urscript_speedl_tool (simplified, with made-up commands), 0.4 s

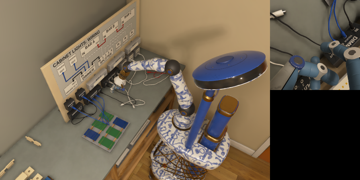R -158 1224 1054, -42 90 -7, -88 -39 28, 29, tips 0 28 103, 17 10 146, -17 10 146. Base. Camera 1360, 0 76 65, 100 0 0

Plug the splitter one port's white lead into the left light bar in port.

speedl(in_tool([0.031, -0.012, 0.008, 0.03, 0.14, 1.32]), a=5)
rq_move(204)
set_thumb([0.000, 0.000, 0.000])
set_index([0.000, 0.000, 0.000])
set_middle([0.000, 0.000, 0.000])
set_base([0.000, 0.000, 0.000])
